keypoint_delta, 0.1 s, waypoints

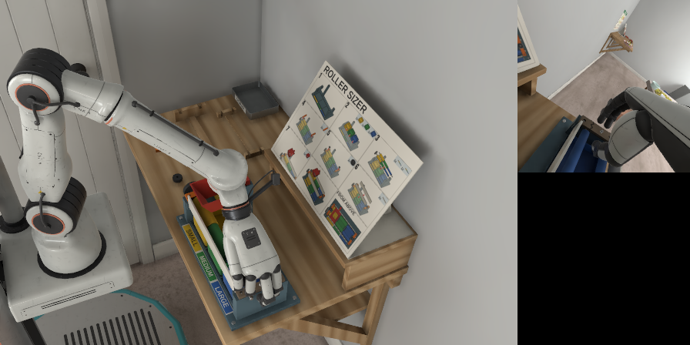R 23 1132 761, 0 100 1, 43 1 -90, 39, tips 21 36 176, 33 97 178, 9 97 178, -14 57 94, -30 55 85. Base. Camera 1232, 1 71 71, 100 -2 0

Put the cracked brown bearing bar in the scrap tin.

R501500500506501485492500515t500509500i500490500m500489500r500500500l500500499 B500500500
